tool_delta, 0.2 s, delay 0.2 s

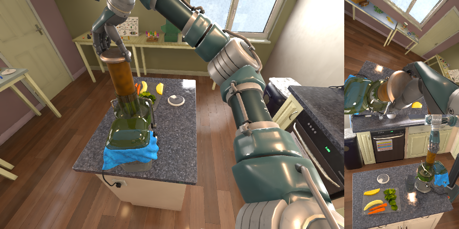R -196 192 465, 2 100 -2, -93 3 37, 89, tips 15 -10 124, 20 94 125, 4 94 126, -12 93 122, -28 99 105. Base. Head -28 45. Camera 724, 0 71 71, 100 0 0

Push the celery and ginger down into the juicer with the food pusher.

R500501504500500500485t500549501i500468499m501486499r500492501 B500500500
